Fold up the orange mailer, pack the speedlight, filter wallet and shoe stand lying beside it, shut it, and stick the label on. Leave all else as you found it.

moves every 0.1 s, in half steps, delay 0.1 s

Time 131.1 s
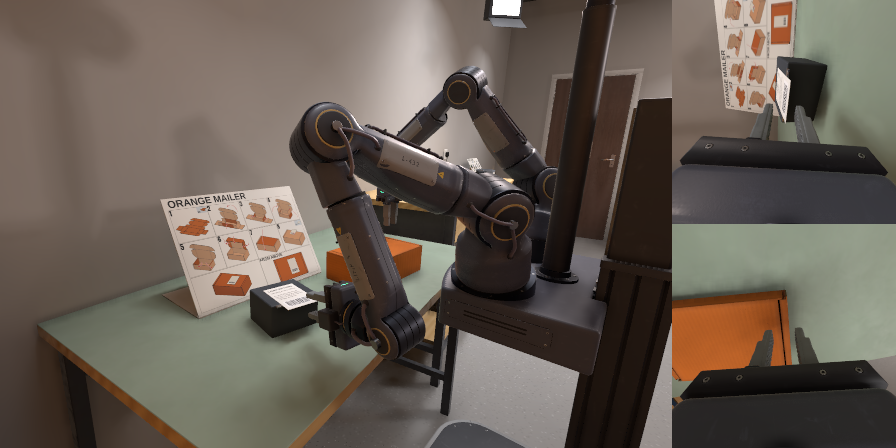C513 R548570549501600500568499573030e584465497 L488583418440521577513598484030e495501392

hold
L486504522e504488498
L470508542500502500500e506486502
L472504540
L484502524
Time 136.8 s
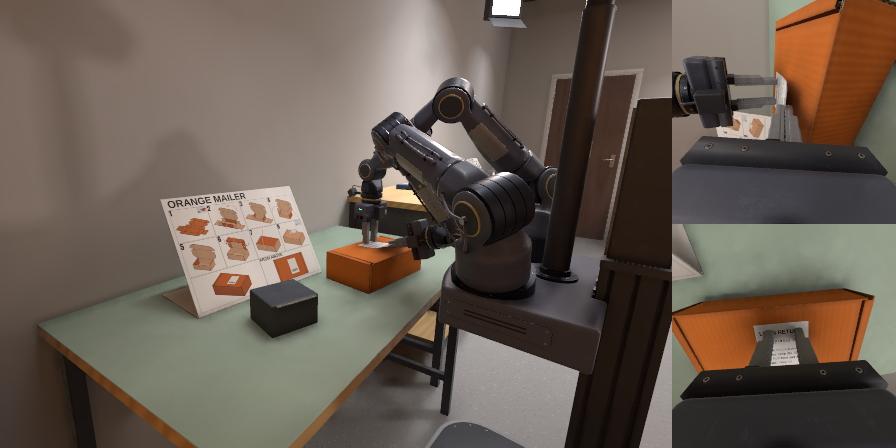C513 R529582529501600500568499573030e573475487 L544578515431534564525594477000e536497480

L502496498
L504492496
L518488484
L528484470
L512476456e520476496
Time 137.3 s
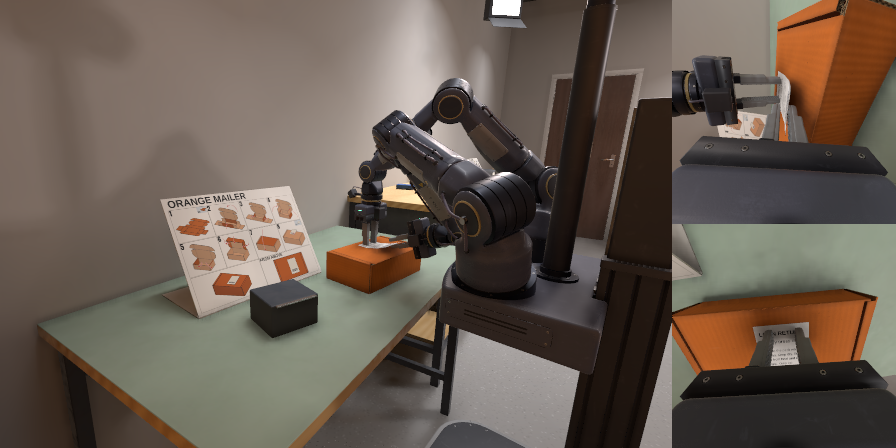C513 R529582529500600500568500573029e573475487 L546577513431534564525594476010e538496480

R504504498 L486470448500500500530e522448480
R506486496 L462472452e516436470
R512468490 L446476458e494444460
R528468472 L438478462
R544484460 L438478462
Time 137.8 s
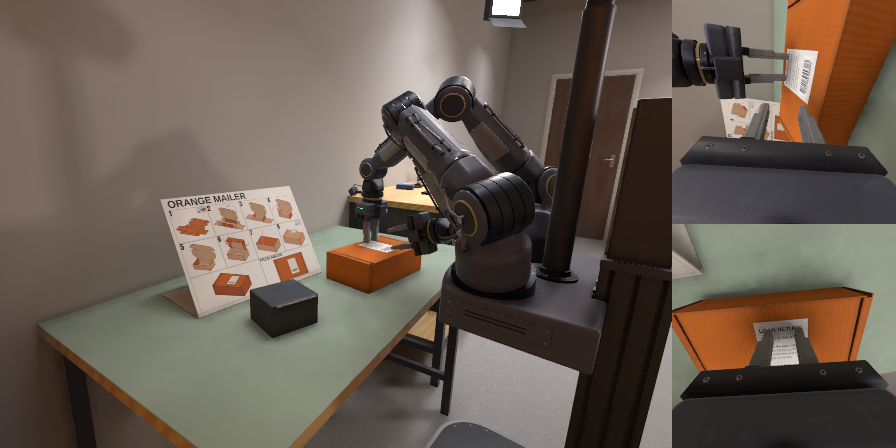C513 R531578528501600500568499573030e577471484 L538570501432534564525594476040e538482471

R534508470 L456484472
R518524484e494506490 L470490480
R504526496 L486494492
R502520500
R502512500
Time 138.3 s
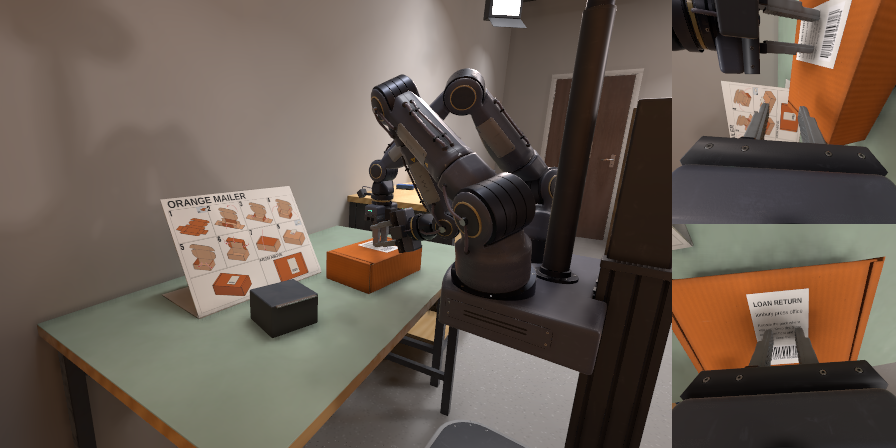C513 R536582522501600500568499573030e577470482 L528567495432534564525594476040e533477464

hold
R506488496
R512468490
R528468472
R546484458
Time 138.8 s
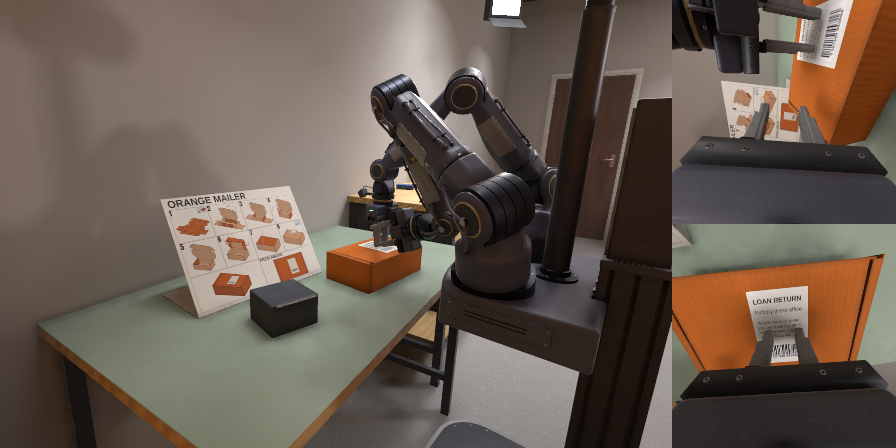C513 R538578521500600500568499573030e582467480 L528567496431534564525594476040e533477464

R536508468
R518522486
R506526496
R502522498
R502514498
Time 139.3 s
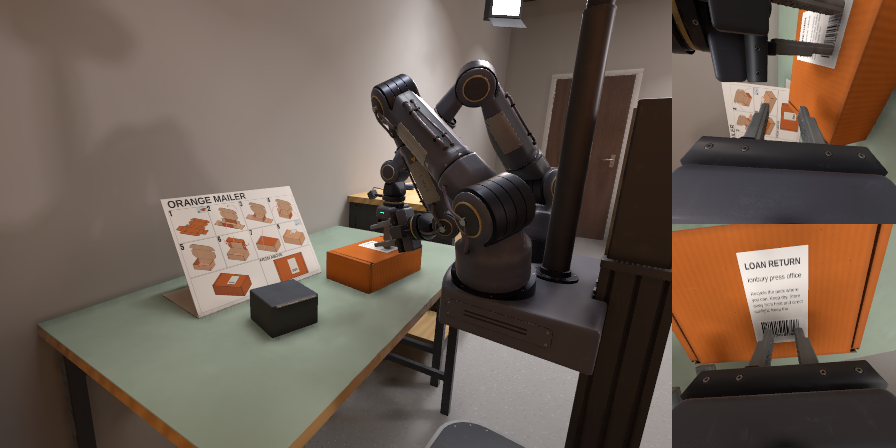C513 R544582515501600501568499573030e583466478 L528567496431534564525594476040e533477464

R502510498
hold
hold
hold
R516480520500500500540e512490502
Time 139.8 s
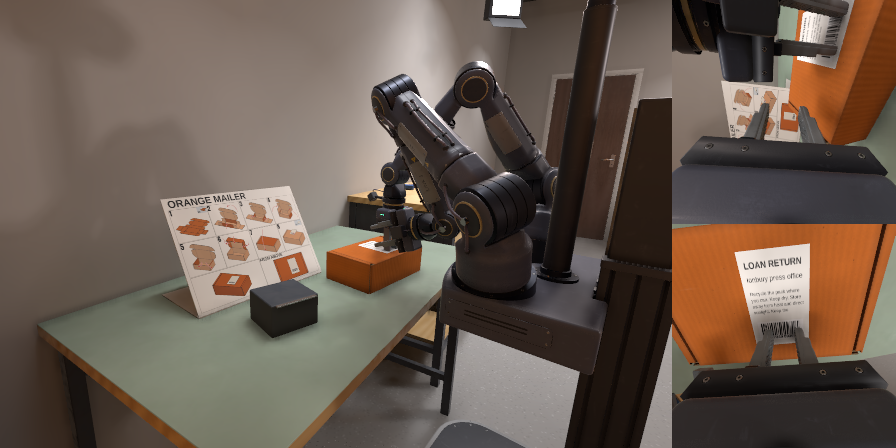C513 R544582515500600500568500573029e583466479 L528567495431534564525594476040e533477464

R532448542500500500540
R538428548500500500540
R538424548500500500540
R536426548500500498540
R534430546502500498529
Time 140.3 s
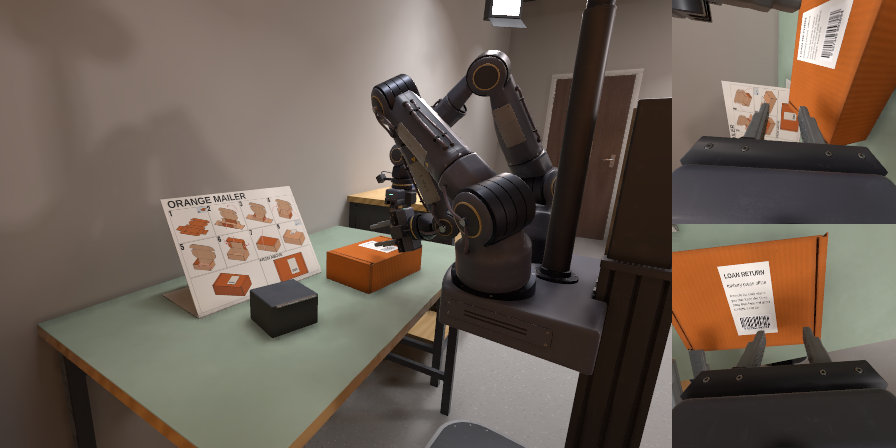C513 R553565528500600500568500573066e595457483 L528567496431534564525594476040e533477464

R528446536
R518464522
R510482510
Re496502496
hold
